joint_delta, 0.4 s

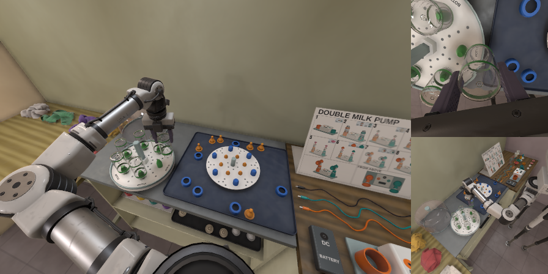R joints -67 96 79 97 -98 -100 -33, 730 161 193, 0 0 -100, 3 -100 0, 52. Torso joints 687. Base. Camera 254 -2 627, 75 -2 -66, -3 -100 0

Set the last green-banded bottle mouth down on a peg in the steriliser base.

R462484513479523507563493 T501 B500500500
